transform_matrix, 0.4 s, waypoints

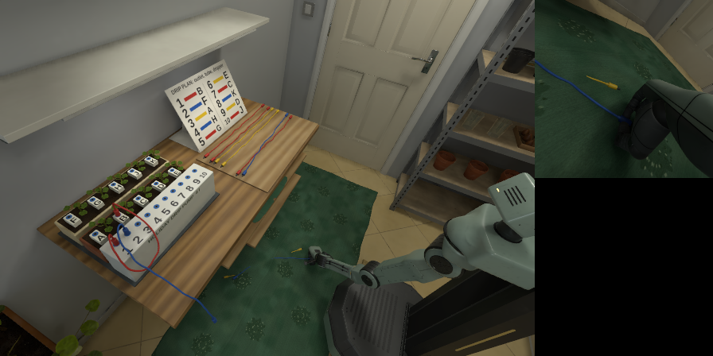R 481 -246 6, 0 0 -100, 47 -88 0, 1, tips 22 42 128, 24 71 130, 8 53 78, -13 50 70. Base. Camera 476 675 1613, 27 -64 -72, -88 -47 9
matrix: 0.880 0.475 0.000 0.481 0.475 -0.880 0.003 -0.246 0.001 -0.003 -1.000 0.006; gripper: 0.001; thumb: 0.022 0.042 0.128; index: 0.024 0.071 0.130; middle: 0.008 0.053 0.078; ring: -0.013 0.050 0.070
base: 0.000 0.000 0.000

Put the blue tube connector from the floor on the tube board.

matrix: 0.880 0.475 0.000 0.481 0.475 -0.880 0.003 -0.246 0.001 -0.003 -1.000 0.097; gripper: 0.000; thumb: 0.023 0.044 0.127; index: 0.025 0.068 0.129; middle: 0.008 0.054 0.078; ring: -0.013 0.050 0.069
